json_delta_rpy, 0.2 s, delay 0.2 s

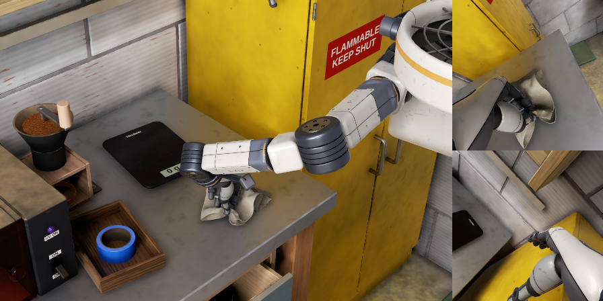R 462 80 356, 0 0 -100, 100 0 0, 96, tips 15 -12 123, 21 106 124, 4 106 125, -13 107 122, -28 104 102. L 310 393 27, 1 -2 -100, -9 100 -2, 0, tips 16 -41 124, 21 -53 126, 4 -49 126, -12 -47 122, -27 -49 109. Camera -358 1417 1081, 44 -67 -59, -83 -56 1

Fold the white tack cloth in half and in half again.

{"left": {"position": {"x": 0.7, "y": -4.4, "z": 13.6}}}
